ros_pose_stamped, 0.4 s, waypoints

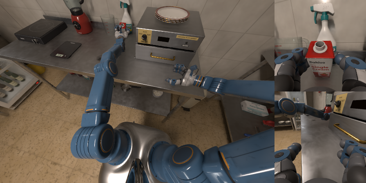R 457 -98 88, 33 92 -21, 94 -34 0, 85, tips 0 -55 116, 15 53 117, -15 53 117. L 862 354 101, 97 20 15, 21 -98 0, 48, tips 0 37 116, 15 -34 118, -16 -33 117. Camera 47 17 494, 51 13 -85, 25 -97 0
right_pose: {position: {x: 0.4572, y: -0.0978, z: 0.0877}, orientation: {x: -0.636, y: -0.446, z: -0.516, w: 0.361}}
right_gripper: {position: 0.0853}
right_thumb: {thumb_x: 0.0000, thumb_y: -0.0548, thumb_z: 0.1161}
right_index: {index_x: 0.0154, index_y: 0.0530, index_z: 0.1172}
right_middle: {middle_x: -0.0152, middle_y: 0.0531, middle_z: 0.1172}
left_pose: {position: {x: 0.8622, y: 0.3545, z: 0.1010}, orientation: {x: -0.649, y: -0.066, z: -0.753, w: 0.080}}
left_gripper: {position: 0.0479}
left_thumb: {thumb_x: 0.0000, thumb_y: 0.0367, thumb_z: 0.1158}
left_index: {index_x: 0.0153, index_y: -0.0343, index_z: 0.1175}
left_middle: {middle_x: -0.0157, middle_y: -0.0333, middle_z: 0.1166}

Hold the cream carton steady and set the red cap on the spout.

right_pose: {position: {x: 0.4569, y: -0.0979, z: 0.0878}, orientation: {x: -0.636, y: -0.446, z: -0.516, w: 0.361}}
right_gripper: {position: 0.0859}
right_thumb: {thumb_x: 0.0000, thumb_y: -0.0559, thumb_z: 0.1159}
right_index: {index_x: 0.0154, index_y: 0.0534, index_z: 0.1171}
right_middle: {middle_x: -0.0152, middle_y: 0.0535, middle_z: 0.1172}
left_pose: {position: {x: 0.8619, y: 0.3534, z: 0.1027}, orientation: {x: -0.649, y: -0.066, z: -0.754, w: 0.080}}
left_gripper: {position: 0.0328}
left_thumb: {thumb_x: 0.0000, thumb_y: 0.0275, thumb_z: 0.1133}
left_index: {index_x: 0.0150, index_y: -0.0258, index_z: 0.1151}
left_middle: {middle_x: -0.0148, middle_y: -0.0266, middle_z: 0.1149}
